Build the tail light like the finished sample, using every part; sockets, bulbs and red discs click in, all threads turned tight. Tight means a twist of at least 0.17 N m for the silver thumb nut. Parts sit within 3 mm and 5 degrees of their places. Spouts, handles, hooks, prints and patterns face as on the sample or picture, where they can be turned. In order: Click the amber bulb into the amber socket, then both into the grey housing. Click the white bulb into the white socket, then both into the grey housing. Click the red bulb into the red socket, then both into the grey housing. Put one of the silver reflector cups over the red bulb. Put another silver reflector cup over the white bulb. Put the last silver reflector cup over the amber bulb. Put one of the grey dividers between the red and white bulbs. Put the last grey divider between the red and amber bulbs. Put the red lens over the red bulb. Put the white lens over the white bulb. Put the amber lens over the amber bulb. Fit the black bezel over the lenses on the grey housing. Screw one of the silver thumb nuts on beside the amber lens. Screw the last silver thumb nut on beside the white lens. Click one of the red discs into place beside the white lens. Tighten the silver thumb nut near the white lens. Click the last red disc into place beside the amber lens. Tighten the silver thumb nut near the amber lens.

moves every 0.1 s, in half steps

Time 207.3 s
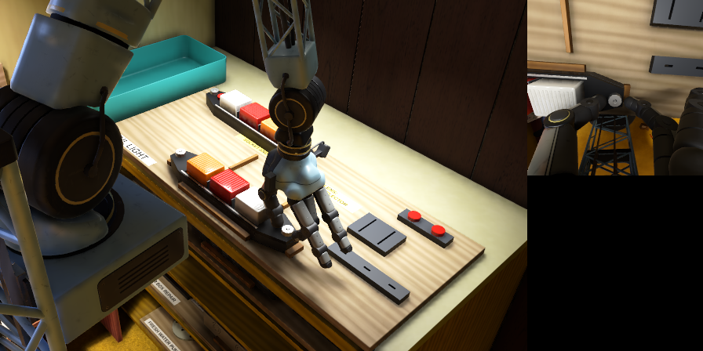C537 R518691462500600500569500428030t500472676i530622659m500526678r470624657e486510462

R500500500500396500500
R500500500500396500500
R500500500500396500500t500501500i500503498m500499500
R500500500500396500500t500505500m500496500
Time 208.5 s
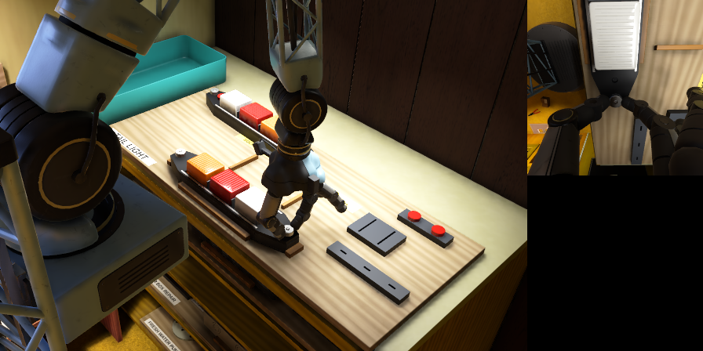C537 R518691462500600500578500563019t500479675i530617663m500521678r470617663e497508450

R500500500500514500500i500492506r500492506
R500500500500534500500i500492505r500492505
R501500498500560500500i500492505r500492505
R501500498500586500500i500492505r500492505e479502525
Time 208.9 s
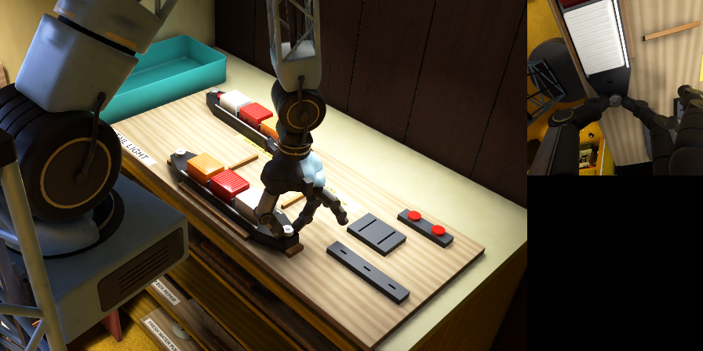C537 R518691462500600500593500536018t500479675i530608669m500520678r470607669e496508451

R501500498500600500500i500492505r500492505
R501500498500604500500i500492504r500492505
R501500498500604500500i500491504r500492504
R501500498500604500500
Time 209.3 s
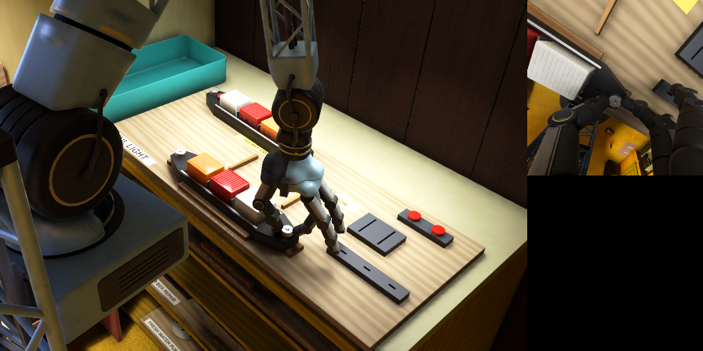C537 R518691462500600500593500463018t500478676i530597674m500520678r470598675e490509458

R501500498500604500500
R499500497500604500500i500498501r500498501
R498500499500602500500
R500500500500600500500
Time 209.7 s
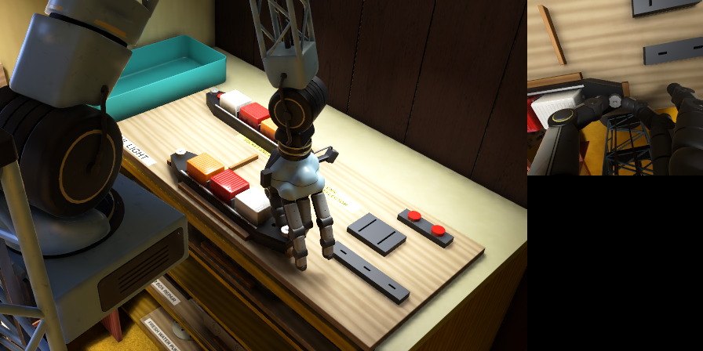C537 R518691462500600500542501409018t500478676i530595676m500520678r470595676e484511465

R500500500500598500500
R500500500500596500500e459518544
R500498500498594499500
R499500502498592499500
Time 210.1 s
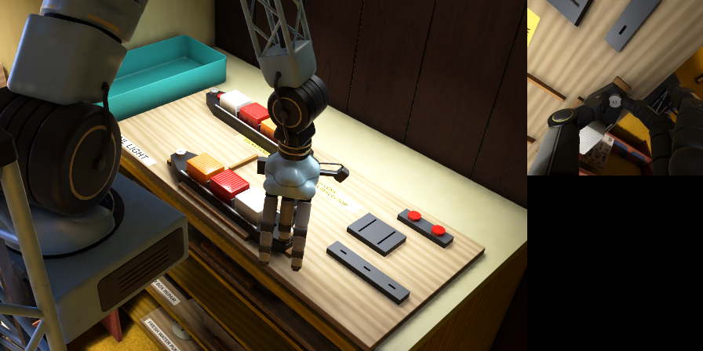C537 R518691462500600500475500403018t500478676i530595676m500520678r470595676e476514474

R500500500500592500500
R500500500500590500500
R498500499500588500500m500487495
R500500500500578500500t500504499m500494498
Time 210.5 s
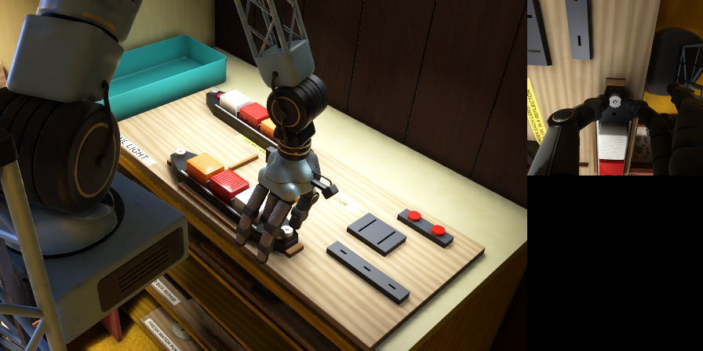C537 R518691462500600500421500438018t500478676i530595676m500520678r470595676e471517479

R500498500500564500500t500499500m500499500
R500498500500542500500m500501500
R500500500t500499500
R500500500500504500500t500499500m500500499
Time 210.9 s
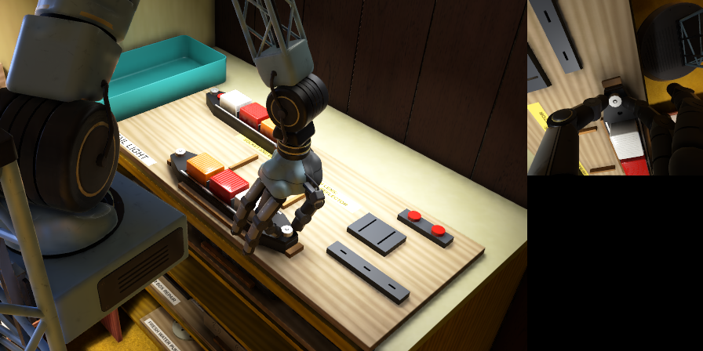C537 R518691462500600500409500460022t500477676i530595676m500522678r470595676e469518480

Rt500498500i500502499m500501500r500502499
R500500500t500495500m500504500
R500500500500486500500t500496500
R501500498500466500500i500509496r500509496e503498497
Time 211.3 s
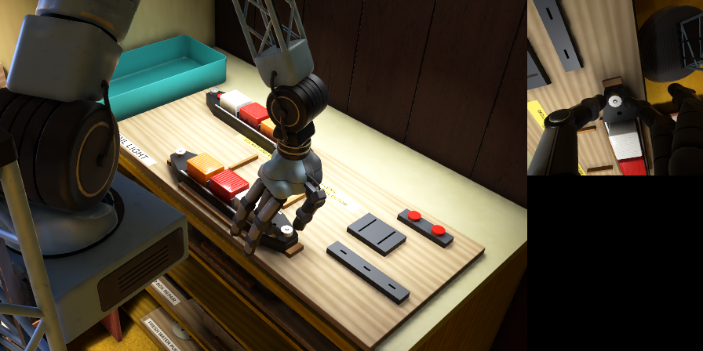C537 R518691462500600500410500457028t500473676i530596675m500525678r470596676e469518480

R501500498500444500500i500518490m500501500r500517490
R500500500500426500500i500520488r500518489
R500500500500416500500i500517488r500515490
R501500498500410500500i500511492r500512490
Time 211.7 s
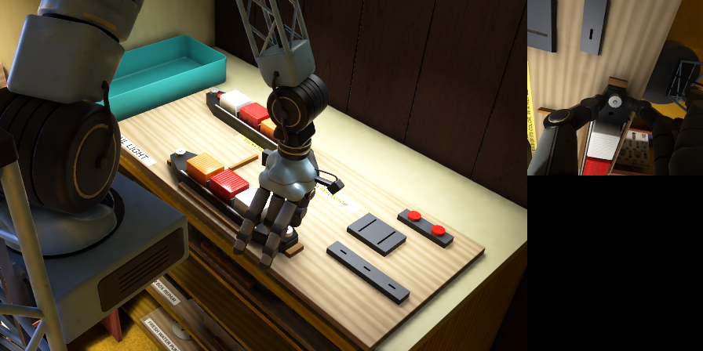C537 R518691462500600500448500415030t500472676i530618662m500526678r470618663e472516477

R500500500500410500500i500508494r500508493e524486476
R500500500500410500500r500504496
R500500500500410500500r500503497
R501498498500406500500
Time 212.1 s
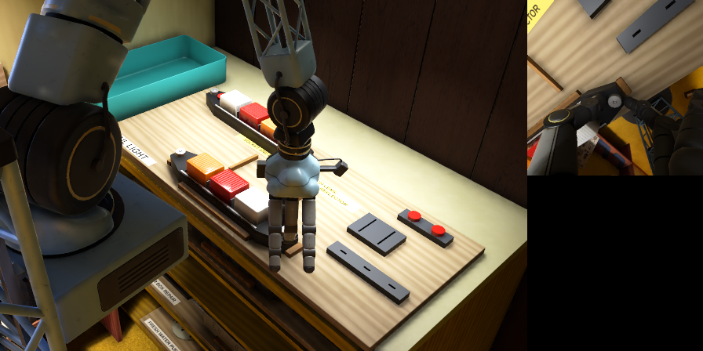C537 R518691462500600500511500401030t500472676i530624657m500526678r470618662e478513472

R500498500500404500500r500503497e529486467
R500500500500402500500r500503497
R500500500500398500500r500503497
R503500499500396500500
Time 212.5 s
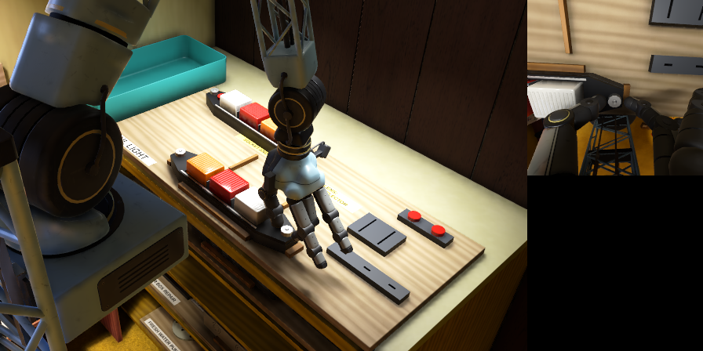C537 R518691462500600500575500433030t500472676i530624657m500526678r470616665e484510464

R501500498500396500500r500505496
R500500500500396500500r500506495
R500500500500396500500
R500500500500398500500t500504500m500496500r500507494
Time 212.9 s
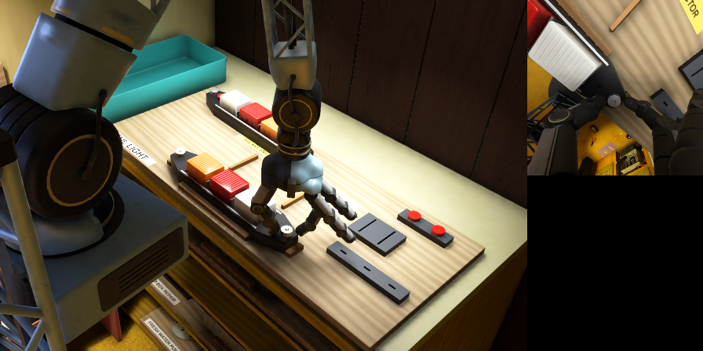C537 R518691462501600500600499503030t500472676i530624657m500526678r470619662e492509456

R500500500499398502500t500506500m500495500
R500500500499408502500m500495500
R500500500500428500500t500506500m500494500
R500500500500454500500t500500499m500494500
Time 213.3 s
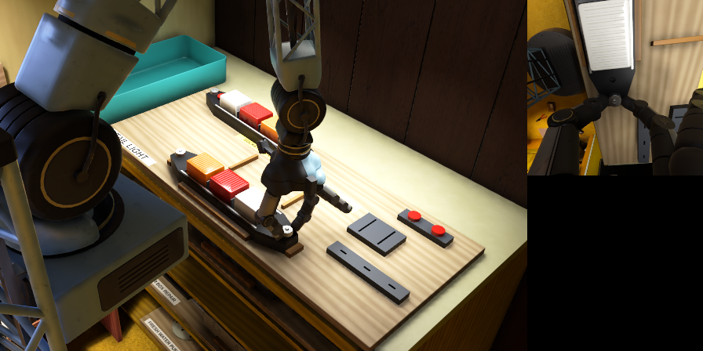C537 R518691462500600500580500559021t500477676i530624657m500521679r470625657e496508452

R500500500500480500500t500503499m500497499
Rt500506497i500498502m500491496r500498502
Rt500511496i500494505m500487494r500493506
Rt500511496i500491508m500485494r500490508
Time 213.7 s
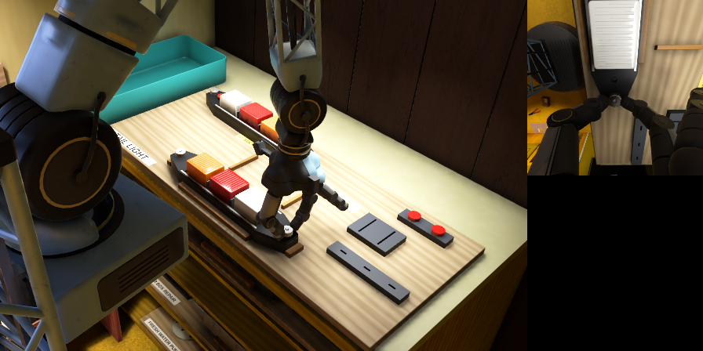C537 R518691462500600500578500563019t500477676i530622659m500519678r470622659e496508451

R500500500500512500500i500492507r500491507
R500500500500532500500t500510497i500492506r500492506
R500500500500558500500i500492505r500492505
R500500500500584500500i500495504r500492505e481502519
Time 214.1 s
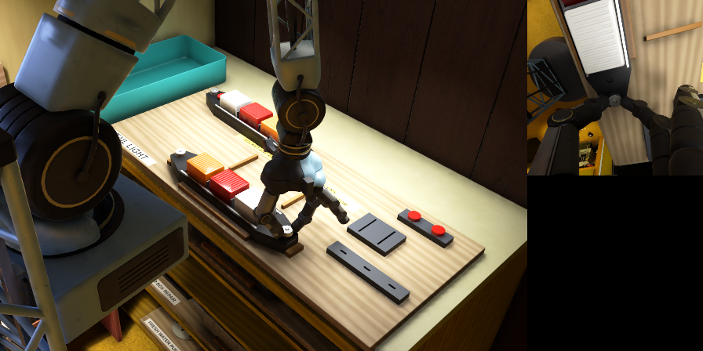C537 R518691462500600500593500538018t500478676i530607671m500519678r470610669e495508453

R501500498500598500500r500492505e477504526
R500500500500604500500i500502499r500492505
R500500500500604500500r500492504
R500500500501604498500e468508536
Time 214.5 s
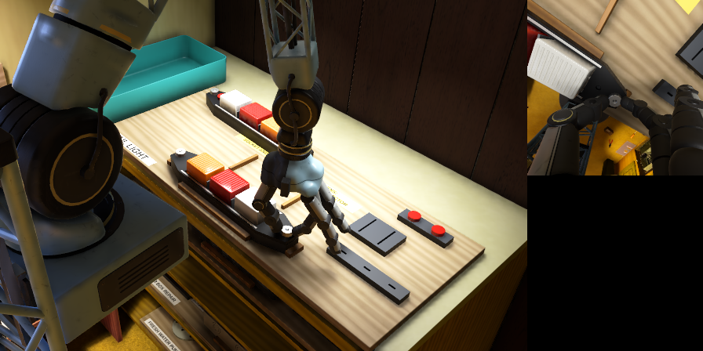C537 R518691462500600500593500464018t500478676i530608671m500519678r470600674e490509458

R500500500501604498500
R500500500500604500500r500496502
R502500501500602500500
R500500500500600500500
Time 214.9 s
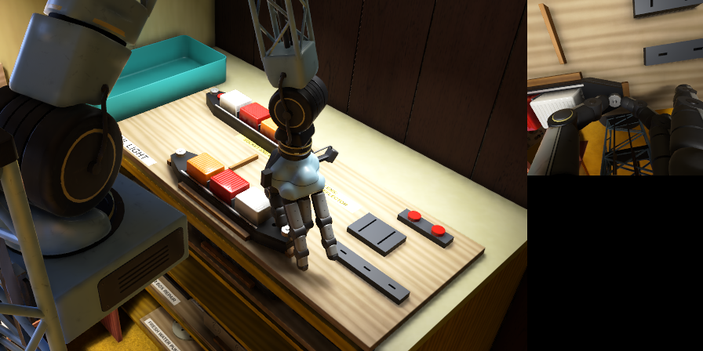C537 R518691462500600500544500410018t500478676i530607671m500519678r470596676e482511467

R500500500500598500500
R500500500500594500500
R500500500500592500500
R498502499500592500500e468516534
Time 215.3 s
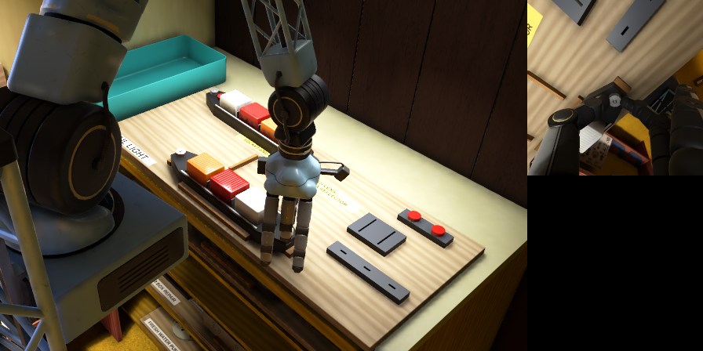C537 R518690462500600501477500403016t500479675i530607671m500518677r470595676e476514473

R498502499498590499500
R500504500498588499500t500505499i500502498m500492498r500501499
R500504500500588500500t500503499i500505496m500495498r500507496
R500506500500582500500t500501499i500503498m500497499r500504498
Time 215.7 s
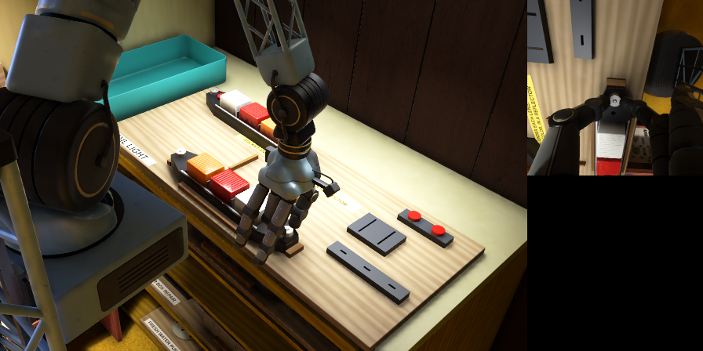C537 R518690461500600500424500436015t500480675i530605672m500518677r470598674e470517479

R500506500500568500500t500499500i500502499m500499500r500499501
R499504502500546500500m500501500r500496502
R500504500500522500500t500499500r500496502
Rt500499500m500501500
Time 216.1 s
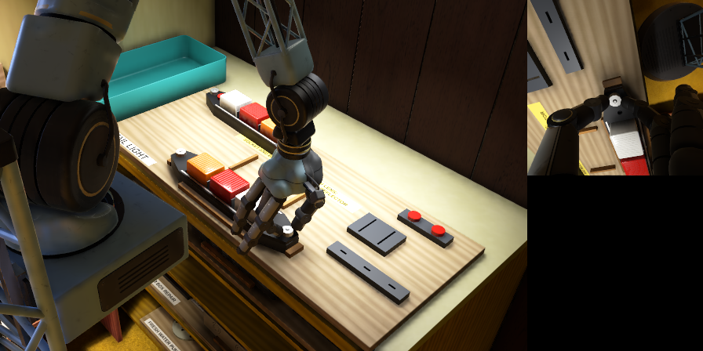C537 R518690462500600500408500460019t500478675i530607671m500520677r470596676e468518481

Rt500498500
Rt500495500m500503500
Rt500494501m500505501r500501500
Rt500481506i500505497m500519505r500508496
R500500500500500500500t500459507i500511492m500542506r500517491
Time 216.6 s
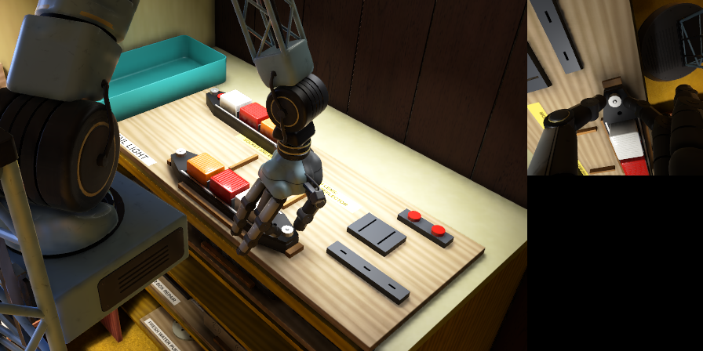C537 R518691462500600500409500459028t500473676i530607671m500524678r470596676e468518481

Rt500444502i500509493m500557501r500521487
Rt500449496i500514489m500551498r500520486
Rt500468493i500510491m500531494r500514489
Rt500483494i500508493
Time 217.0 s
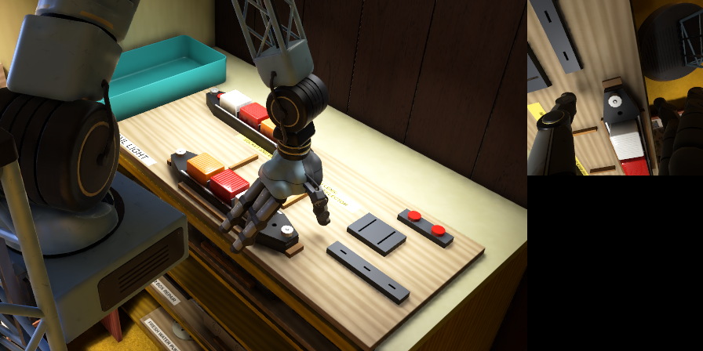C537 R518691462500600500409500459147t500414679i530622660m500584680r470621660e468518481

Rt500493497
Ri500503497
R500498500500498500500t500502499i500503497m500498499
R502490501500492500500t500506500m500494500
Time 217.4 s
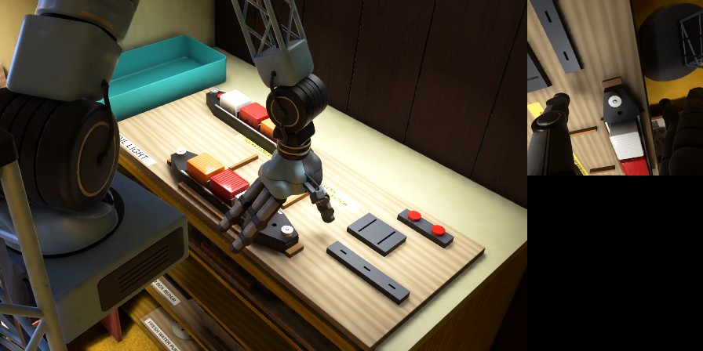C537 R518690462500600500409500459152t500409677i530621660m500589678r470623658e468518481

R510484501500484500500t500509500m500491500e489494496
R523478505500474500500t500509499m500490500e493492496
R536478512499460502500t500509499m500490499
R550482514499448502500t500508499m500490499
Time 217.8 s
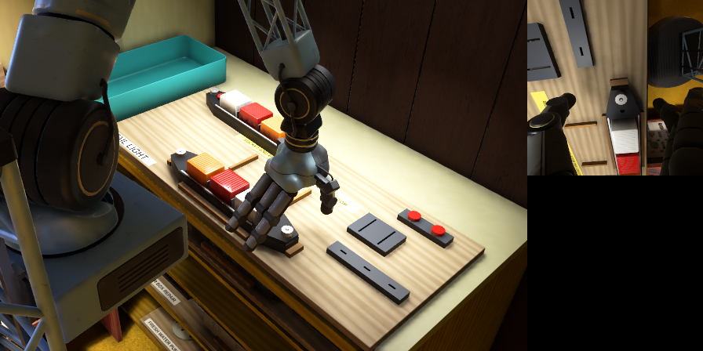C537 R521687463500600500416500446136t500419676i530621660m500578679r470623658e467517480

R560490517500438500500t500507500m500490500
R562496518500432500500t500507500m500490500
R562500518498428499500t500507500m500489500
R560502517498428499500t500507500m500488500
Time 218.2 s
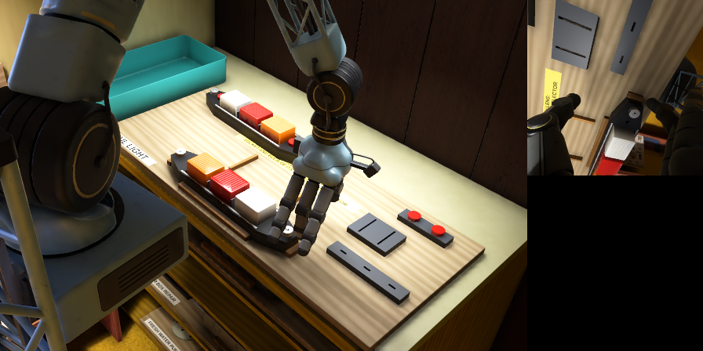C537 R534685466499600499454499411112t500428676i530621660m500564678r470624658e475518478

R558502516500430500500t500508499m500488500
R554504515500430500500t500508499m500489500
R554504515500428500500t500508500m500489499
R554504515500428500500t500508500m500489493
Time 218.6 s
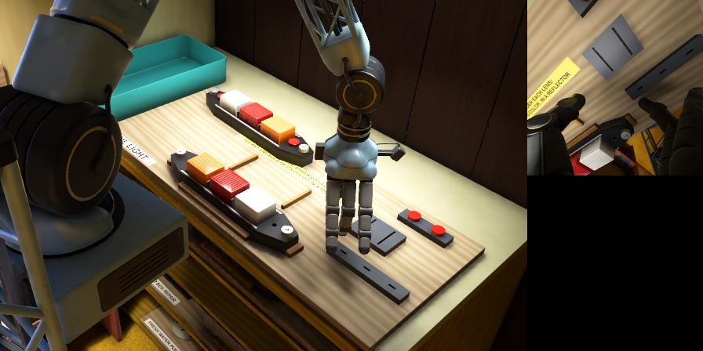C537 R546686470499600498505498400090t500437676i530621660m500550678r470624658e484520475

R554502515501430498500t500509500m500488488
R552502515501430498500t500510500m500489485e536508484
R552504515500428500500t500510500m500490489
R551506516500428500500t500510496m500491494
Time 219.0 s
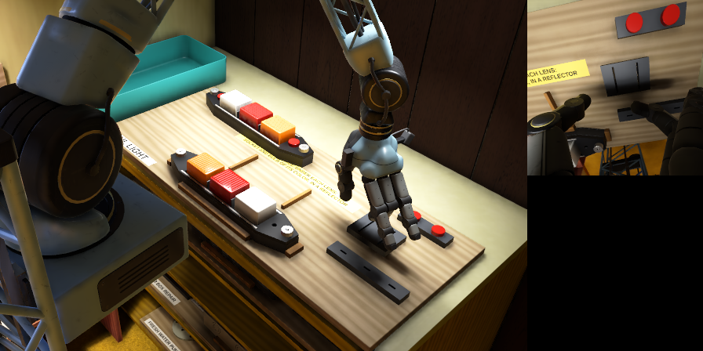C537 R557687473500600498554498416064t500447676i530621660m500534662r470624658e492522472

R556506514501430498500t500510491m500497498
R556506514501430498500t500511486m500497499
R556506516501428498500t500510486m500497500
R557508518501428498500t500510490
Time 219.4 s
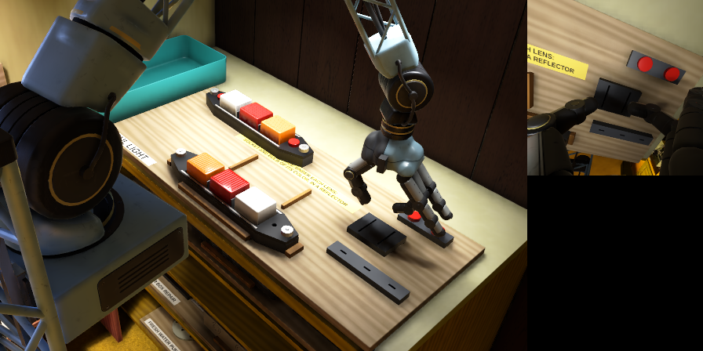C537 R567688476502600498586498449047t500460665i530621660m500530660r470624658e502524467

R560508517501430498500t500508495
R560510517500434500500t500502502
R558512516500442500500t500497504i500502498m500495498r500499500
R552510515501452498500t500496500i500504496m500499500r500501499
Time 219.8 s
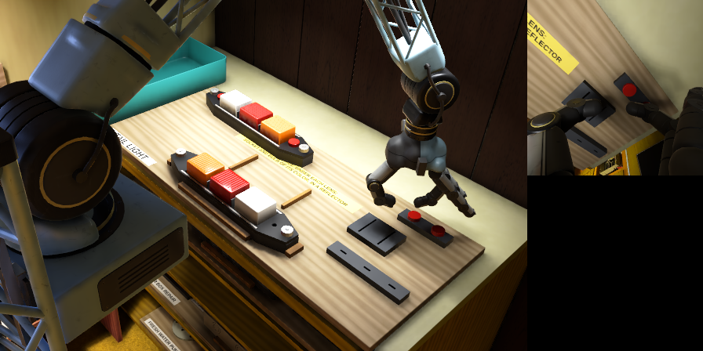C537 R581690480502600499600498501037t500467660i530621661m500527660r470623659e512529462

R541508511501464498500t500501498i500504496
R527504509501476498500m500502501
R516502503501488498500
Rt500504500
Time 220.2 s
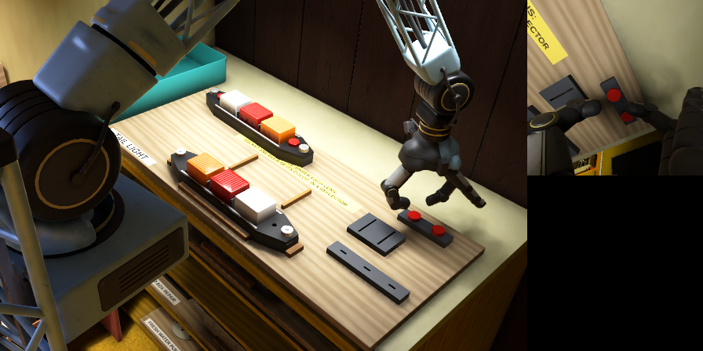C537 R587692482503600500598497521036t500467658i530620661m500527660r470622659e516532460

Rt500504500i500503497r500503497
R500500500500500500500
R500500500i500503497
R498504499i500503497
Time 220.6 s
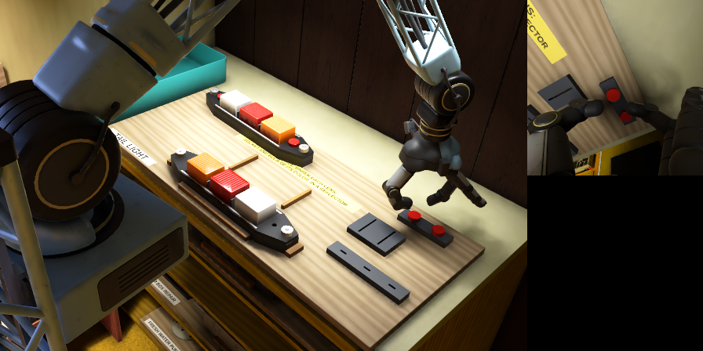C537 R588692482503600500598497521033t500470658i530619662m500527660r470622659e517532460

R496510501502500501500i500506494
R496518501
R498526499i500507494
R500528500
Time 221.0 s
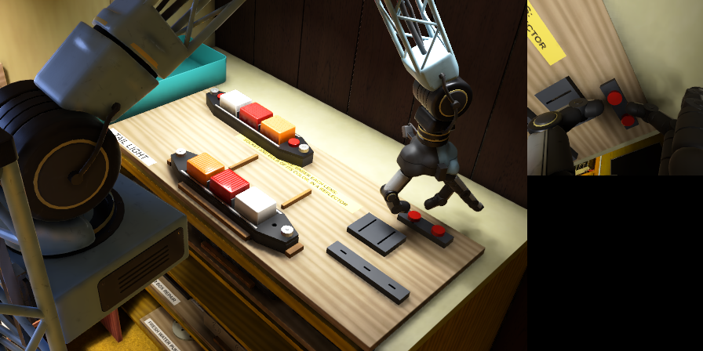C537 R587695482503600501598497521033t500471658i530620662m500527660r470622659e518534460

R500524500i500504497
R500518500t500503500i500503497m500497500r500503498
R498512499t500505500m500495500
Rm500495500
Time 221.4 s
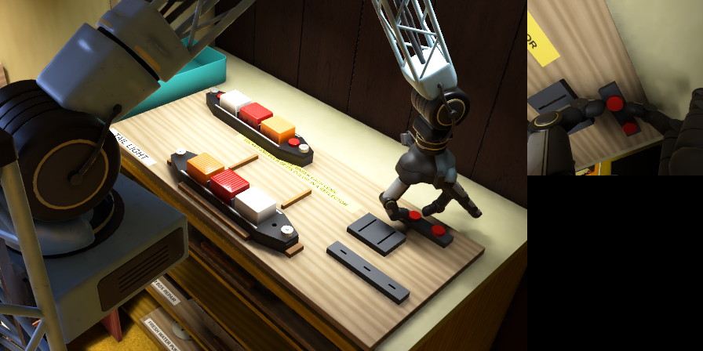C537 R587699482503600501598497521031t500472658i530624658m500526660r470623658e520536460

R500502500t500504500m500495500
R500500500t500503500m500495500
Rt500503500m500495500
Rt500499499m500499499
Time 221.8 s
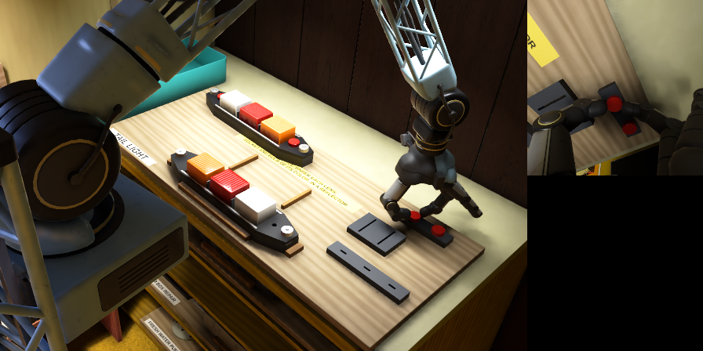C537 R587699482503600501598497521021t500476659i530625657m500520661r470624657e520536460

Rt500501498i500498502m500496497r500498502
Ri500494505m500495497r500494505
Rt500503499i500493506m500494498r500493506
Rt500503499i500492506m500493498r500492506
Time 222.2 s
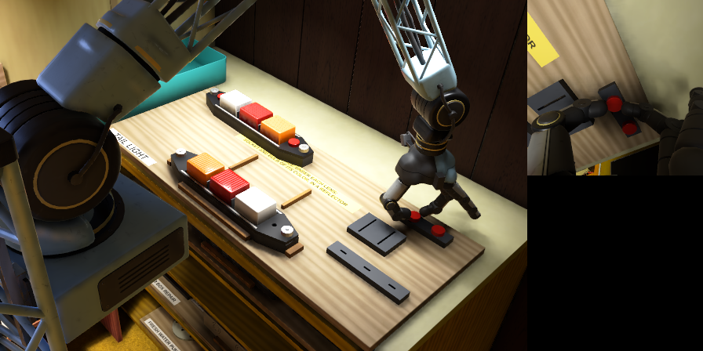C537 R587699482503600501598497521020t500476657i530620661m500520660r470620661e520536460

R498496499i500492506m500493497r500492506
R498486499t500504498i500492506m500491496r500492506
R488474498500498500500t500505498i500492505m500490496r500492505
R464464495500494500500i500492505r500492505
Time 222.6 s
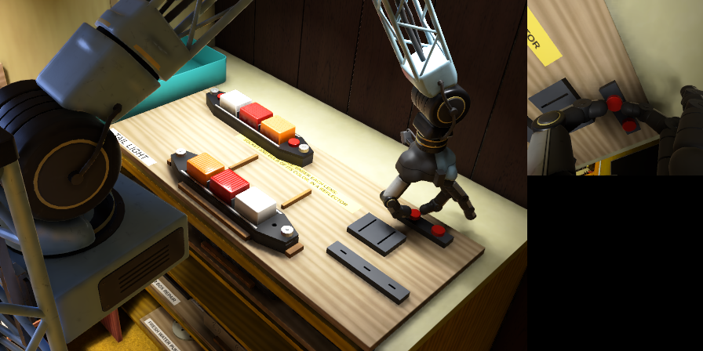C537 R586697482503600501598497521020t500476658i530611668m500519660r470610668e519534460

R432462489500486500500t500506497i500493504m500489495r500493504
R399466480500480500500t500508496i500492505m500488494r500492504
R378474476500476500500i500492504m500487494r500492504
R367480474499472502500i500493504r500493504
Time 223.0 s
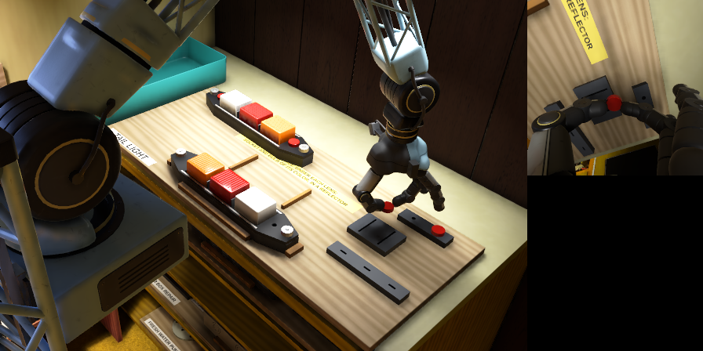C537 R567690479504600502594496534019t500476658i530601673m500519660r470601673e510521455

R365484476499470502500
R365486476499470502500i500496502r500496502
R365490476497470501500
R365496476497472501500
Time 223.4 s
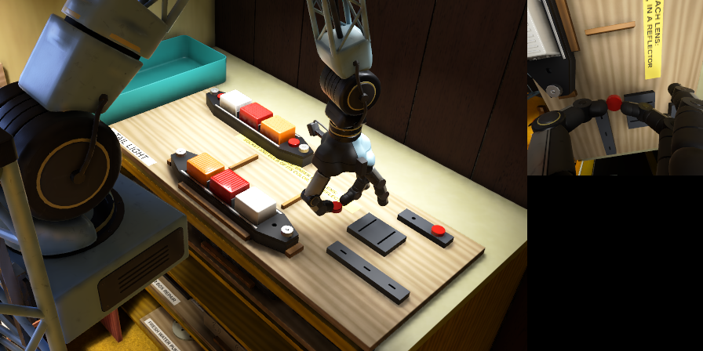C537 R539687473504600502584496553019t500476658i530596676m500519660r470596676e500510451

R373500478499476502500
R391500480499480504500
R417500484499486504500
R444502491499492502500
